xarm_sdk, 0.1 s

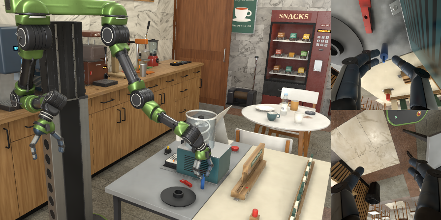R 269 -284 1032, 18 0 -98, 3 100 1, 100, tips 0 -59 145, 12 58 147, -12 58 146. L 636 361 839, 13 -4 -99, 26 96 0, 27, tips 0 22 145, 12 -21 146, -12 -22 146. Base. Camera 1527 -826 1623, -68 68 -29, 70 71 3
right.set_servo_cartesian([268.9, -283.9, 1031.6, 179.6, 10.2, 178.2])
right.set_gripper_position(673)
right.move_thumb(0.0, -59.0, 145.5)
right.move_index(11.5, 58.1, 146.7)
right.move_middle(-11.5, 57.7, 146.4)
left.set_servo_cartesian([636.4, 361.5, 838.9, -179.9, 7.9, 164.8])
left.set_gripper_position(181)
left.move_thumb(0.0, 22.0, 144.8)
left.move_index(11.5, -21.5, 146.2)
left.move_middle(-11.5, -22.4, 146.3)
base.move(0.0, 0.0, 0.0)

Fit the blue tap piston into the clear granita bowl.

right.set_servo_cartesian([268.5, -283.9, 1031.7, 179.7, 10.3, 178.2])
right.set_gripper_position(674)
right.move_thumb(0.0, -59.3, 145.4)
right.move_index(11.5, 57.6, 146.5)
right.move_middle(-11.5, 58.0, 146.4)
left.set_servo_cartesian([638.3, 361.1, 825.9, -180.0, 8.1, 164.8])
left.set_gripper_position(183)
left.move_thumb(0.0, 23.0, 144.8)
left.move_index(11.5, -21.8, 146.6)
left.move_middle(-11.5, -22.3, 146.3)
base.move(-0.1, 0.0, 0.0)
